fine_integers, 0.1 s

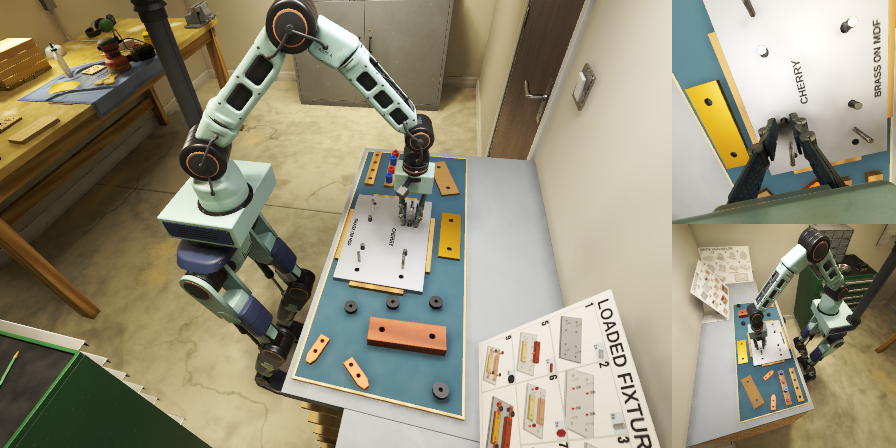R 517 122 51, 0 0 -100, -100 0 0, 24. Base. Camera 549 -608 786, -23 66 -72, 96 25 -8
51675,12211,5072,22212,-22213,-38,2365,0,0,0

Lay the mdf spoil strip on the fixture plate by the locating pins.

51877,12532,7703,22265,-22169,-30,6364,-2,15,0
